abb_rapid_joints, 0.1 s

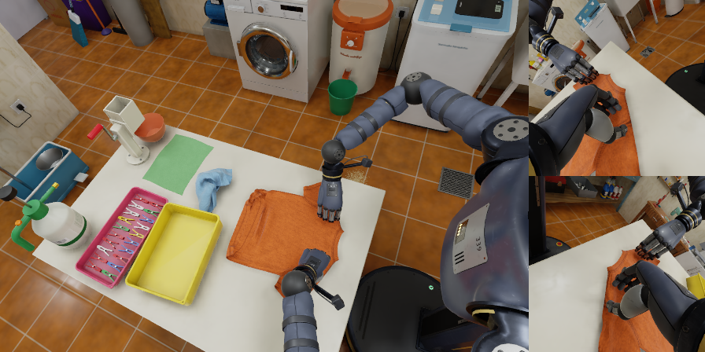R joints 64 51 -88 105 103 -55 -62, 414 -132 909, -1 0 -100, -25 97 0, 30, tips 15 24 124, 21 69 125, 4 69 125, -12 70 122, -28 72 109. L joints 70 45 -97 108 96 -46 -46, 404 80 909, -1 0 -100, 16 99 0, 30, tips 15 -24 124, 21 -69 125, 4 -69 126, -12 -70 122, -27 -72 109. Torso joints 779. Base. Camera 357 332 1879, 29 -45 -84, -92 -36 -12
T_ROB_R: MoveAbsJ [63.8,50.9,-87.8,104.8,102.6,-55.3,-62.4], vmax, fine, tool0;
T_ROB_R: g_MoveTo 29.7;
T_ROB_R: Set_thumb [15.1,24.5,124.1];
T_ROB_R: Set_index [20.8,69.4,125.3];
T_ROB_R: Set_middle [4.4,69.0,125.1];
T_ROB_R: Set_ring [-12.5,70.0,122.0];
T_ROB_R: Set_little [-27.9,72.2,109.3];
T_ROB_L: MoveAbsJ [69.9,45.4,-96.9,108.4,96.5,-45.8,-46.5], vmax, fine, tool0;
T_ROB_L: g_MoveTo 30.1;
T_ROB_L: Set_thumb [15.0,-24.2,124.4];
T_ROB_L: Set_index [20.8,-69.0,125.3];
T_ROB_L: Set_middle [4.1,-69.4,125.7];
T_ROB_L: Set_ring [-12.3,-70.0,121.8];
T_ROB_L: Set_little [-27.3,-72.0,109.1];
Set_torso [778.6];
Set_base [0.0,0.0,0.0];

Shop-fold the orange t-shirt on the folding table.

T_ROB_R: MoveAbsJ [62.2,50.4,-87.9,103.8,102.0,-54.2,-64.2], vmax, fine, tool0;
T_ROB_R: g_MoveTo 30.0;
T_ROB_R: Set_thumb [15.0,25.0,124.4];
T_ROB_R: Set_index [20.7,69.8,125.3];
T_ROB_R: Set_middle [4.4,68.9,125.1];
T_ROB_R: Set_ring [-12.5,69.9,122.0];
T_ROB_R: Set_little [-27.8,72.1,109.3];
T_ROB_L: MoveAbsJ [68.4,44.7,-97.2,107.0,96.2,-45.3,-48.2], vmax, fine, tool0;
T_ROB_L: g_MoveTo 30.6;
T_ROB_L: Set_thumb [15.1,-23.9,124.4];
T_ROB_L: Set_middle [3.9,-70.2,125.1];
T_ROB_L: Set_ring [-12.3,-69.9,121.8];
T_ROB_L: Set_little [-27.2,-72.5,109.3];
